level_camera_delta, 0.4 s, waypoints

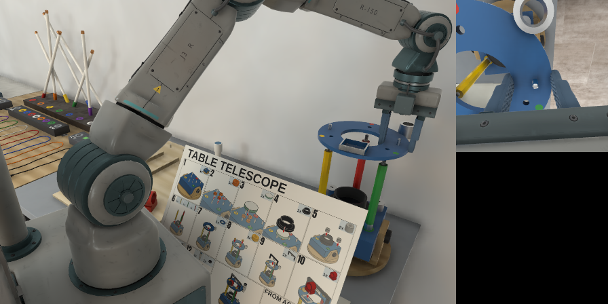R 360 313 669, 1 100 0, 84 -1 -54, 47. Base. Camera 619, 0 45 89, 100 -1 0

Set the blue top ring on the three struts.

R499502500501499500490 B500500500
